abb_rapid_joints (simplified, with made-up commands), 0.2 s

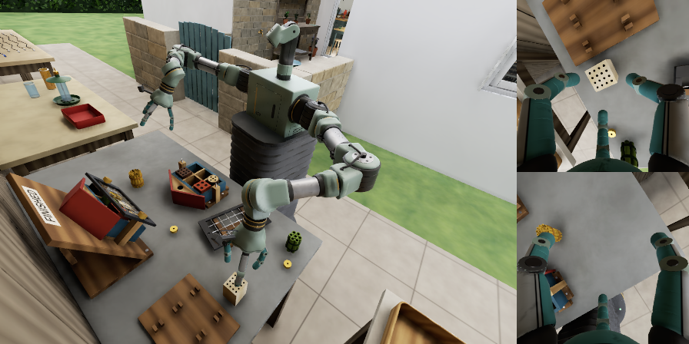R joints 107 63 -100 126 -139 99 -2, 492 -317 198, 46 -10 -88, -73 -60 -31, 142, tips 0 -82 147, 71 41 147, -71 41 147. L joints 99 62 -104 90 -126 86 -72, 567 454 120, 28 13 -95, 23 -97 -6, 77, tips 0 46 147, 40 -23 147, -41 -24 147. Torso joints 350. Base. Camera 797 694 738, -56 -54 -63, -76 64 11
T_ROB_R: MoveAbsJ [106.8,62.8,-99.7,126.4,-138.7,99.4,-1.7], v10, fine, tool0;
T_ROB_R: g_MoveTo 142.1;
T_ROB_R: Set_thumb [0.0,-81.9,146.7];
T_ROB_R: Set_index [70.7,40.8,146.7];
T_ROB_R: Set_middle [-70.7,40.8,146.7];
T_ROB_L: MoveAbsJ [98.8,61.6,-104.5,89.8,-125.5,86.0,-71.8], v10, fine, tool0;
T_ROB_L: g_MoveTo 77.1;
T_ROB_L: Set_thumb [0.0,46.3,146.8];
T_ROB_L: Set_index [40.3,-23.0,146.6];
T_ROB_L: Set_middle [-40.6,-23.5,146.6];
Set_torso [349.7];
Set_base [0.0,0.0,0.0];

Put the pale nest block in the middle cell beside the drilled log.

T_ROB_R: MoveAbsJ [106.8,62.8,-99.7,126.5,-138.7,99.4,-1.7], v10, fine, tool0;
T_ROB_R: Set_thumb [0.0,-81.8,146.7];
T_ROB_R: Set_middle [-70.7,40.8,146.8];
T_ROB_L: MoveAbsJ [96.0,51.2,-106.2,64.9,-112.0,93.4,-92.4], v500, fine, tool0;
T_ROB_L: g_MoveTo 68.1;
T_ROB_L: Set_thumb [0.0,41.2,146.8];
T_ROB_L: Set_index [36.3,-21.0,146.6];
T_ROB_L: Set_middle [-36.5,-20.4,146.6];
Set_base [0.1,0.0,0.0];
